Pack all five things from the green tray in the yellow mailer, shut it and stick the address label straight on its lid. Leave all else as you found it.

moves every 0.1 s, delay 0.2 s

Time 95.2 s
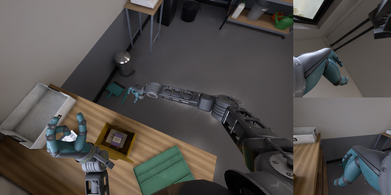C568 R474689330457587474449500586044t515506625i515587626m506544574r490540566e586623283 L446577267521446582560573533025t515481624i516425626m506456574r490460566e454640152 E478568

B519522446
B514519455
B510515465
B507511475
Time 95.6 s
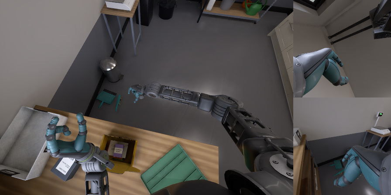C568 R474691330458587474449500586044t515506625i515587626m506544574r490540566e586625284 L446578267520446582559573533025t515481624i516425626m506456574r490460566e455641153 E478568

B504507485
hold
hold
hold
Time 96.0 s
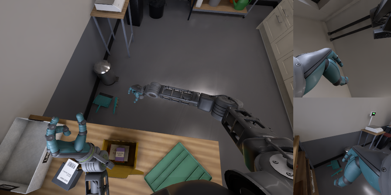C568 R471689328459587472444500583044t515506625i515587626m506544574r490540566e585623287 L446577263516446583558573536025t515481624i516425626m506456574r490460566e461640149 E478568

hold
hold
E513500
E541501
E576502
